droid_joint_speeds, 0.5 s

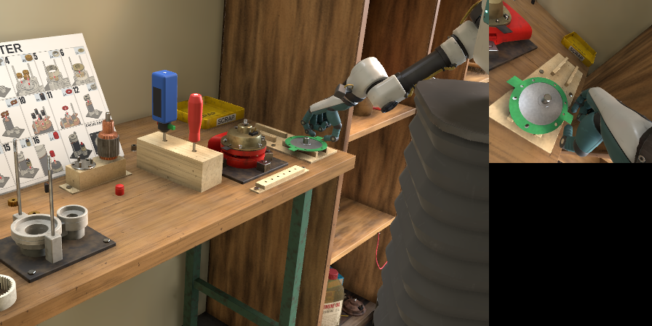R joints -42 60 95 6 -29 77, 276 -554 8, 0 0 -100, 85 -53 0, 15, tips 17 26 107, 17 68 108, 6 43 74, -10 40 66, -22 39 59. Torso joints 452. Base. Camera 351 975 557, 7 -92 -38, -99 -11 7

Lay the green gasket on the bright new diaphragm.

[0.00, 0.00, 0.01, 0.03, -0.02, -0.01, 0.92, 0.000, 0.010, 0.000, 0.002, -0.010, 0.000, 0.000, 0.000, 0.000, 0.000, 0.000, 0.000, 0.000, 0.000, 0.000, 0.000, 0.000, 0.000, 0.000]
